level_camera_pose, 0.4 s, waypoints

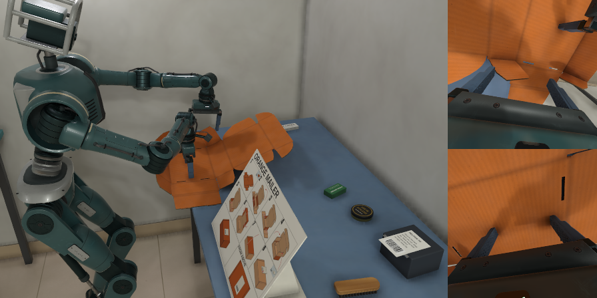R -158 855 1452, 1 100 0, 20 0 -98, 110. L -105 769 1644, -14 99 -3, -97 -14 -22, 109. Base. Camera 1649, -1 47 88, 100 2 0
R460714613501600500520500402110 L474692661486599497403486478109 B500500500

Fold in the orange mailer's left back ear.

R460717613500600501520501402110 L464690660476597494406476478109
